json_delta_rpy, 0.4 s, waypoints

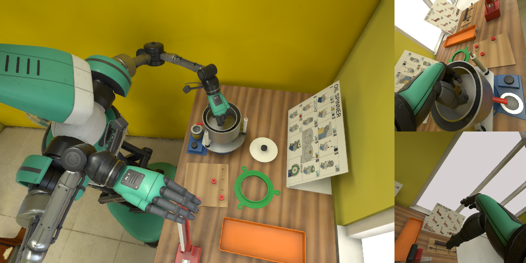R 450 -219 572, 49 -9 -87, 85 -15 50, 96, tips 15 -12 123, 21 106 124, 4 106 125, -13 107 122, -28 104 102. L 455 240 193, 0 1 -100, -60 80 0, 19, tips 15 -23 124, 15 -71 125, 6 -43 74, -10 -40 66, -21 -39 59. Base. Camera 574 -343 1129, -18 47 -86, 97 22 -8

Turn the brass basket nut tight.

{"right": {"position": {"x": 1.9, "y": 0.4, "z": -0.7}, "rotation": {"roll": 0.0, "pitch": 0.1, "yaw": 0.0}}, "left": {"position": {"x": 45.1, "y": 4.0, "z": 0.2}, "rotation": {"roll": -0.1, "pitch": 0.1, "yaw": -0.1}, "thumb": {"thumb_x": 0.1, "thumb_y": 0.2, "thumb_z": 0.0}, "index": {"index_x": 0.3, "index_y": -0.3, "index_z": -0.5}, "middle": {"middle_x": -0.1, "middle_y": -0.1, "middle_z": 0.0}, "ring": {"ring_x": -0.1, "ring_y": -0.6, "ring_z": -0.9}, "little": {"little_x": -0.3, "little_y": 0.0, "little_z": -0.6}}, "base": {"forward": -0.2, "left": 0.2, "turn_left": 0.0}}
